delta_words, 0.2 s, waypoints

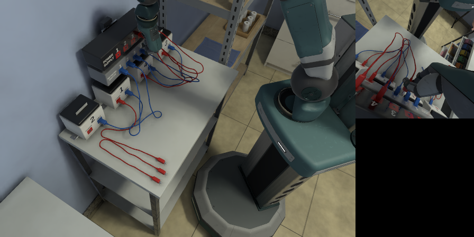R -95 596 707, -50 76 41, 57 65 -50, 0, tips 45 52 114, 21 46 121, 6 40 64. Base. Camera 841, 4 82 56, 100 -5 0

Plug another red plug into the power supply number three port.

R left 16 down 3 away 11 tipaway 0t483501503i500499500m500500500 B500500500
